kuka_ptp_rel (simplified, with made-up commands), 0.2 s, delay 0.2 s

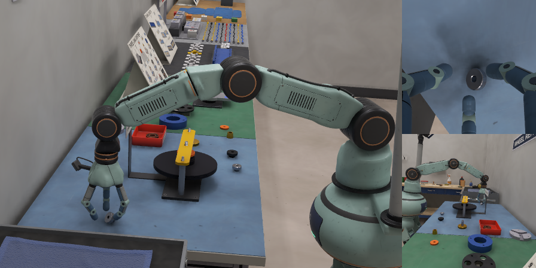R joints -13 60 50 -2 63 152, 653 149 896, 1 0 -100, -75 -66 0, 47, tips 0 -31 146, 27 16 146, -27 16 146. Torso joints 301. Base. Camera 350 1487 1648, 5 -93 -36, -100 -7 6

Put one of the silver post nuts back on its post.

PTP_REL {A1 0.01, A2 0.30, A3 -0.08, A4 0.00, A5 -0.21, A6 -0.01}
GRIP(46.9)
